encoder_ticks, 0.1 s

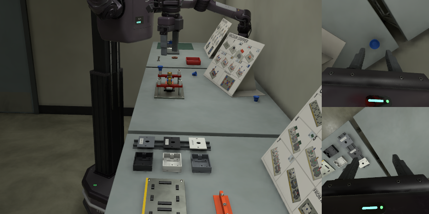R joints 143 48 -138 93 -84 32 -62, 494 -348 1157, 0 0 -100, -7 100 0, 79. L joints 94 62 -126 39 -69 26 57, 453 660 925, 1 -1 -100, 24 97 0, 48. Torso joints 786. Base. Camera 1085 -1391 1390, -48 80 -36, 85 52 2
3672,2595,474,3106,1095,2409,1348,79,3118,2758,613,2495,1264,2347,2701,48,786,0,0,2048

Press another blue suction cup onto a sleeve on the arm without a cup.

3672,2596,474,3106,1094,2410,1347,79,3116,2762,614,2500,1268,2343,2701,48,784,0,0,2048
